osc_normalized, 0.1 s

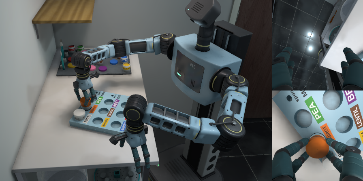R 562 -215 904, 0 0 -100, -26 97 0, 36, tips 19 -26 130, 19 26 130, -19 27 130, -19 -28 131. L 532 238 949, 0 0 -100, 0 -100 0, 112, tips 19 66 131, 19 -66 131, -19 -66 131, -19 66 131. Base. Camera 835 772 1676, -40 -71 -58, -88 48 2

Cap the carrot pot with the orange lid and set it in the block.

[-0.001, -0.002, -0.030, 0.000, 0.000, 0.000, 0.63, 0.000, 0.000, 0.000, 0.000, 0.000, 0.000, 0.000, 0.000, 0.000, 0.000, 0.000, 0.000, 0.000, 0.000, 0.000, 0.000, 0.000, 0.000, -1.00, 0.000, 0.000, 0.000, 0.000, 0.000, 0.000, 0.000, 0.000, 0.000, 0.000, 0.000, 0.000, 0.000, 0.000, 0.000]
